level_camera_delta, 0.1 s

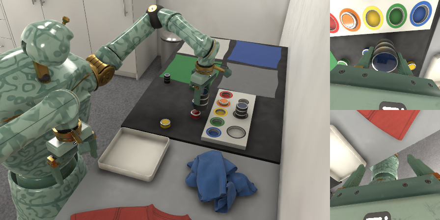R -245 640 578, 0 100 0, -60 0 -80, 110. L 138 683 965, -1 100 1, -59 0 -80, 56. Base. Camera 1553, 0 61 79, 100 0 0

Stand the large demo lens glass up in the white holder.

R500500500500500500500 L534499468499500499497 B500500500
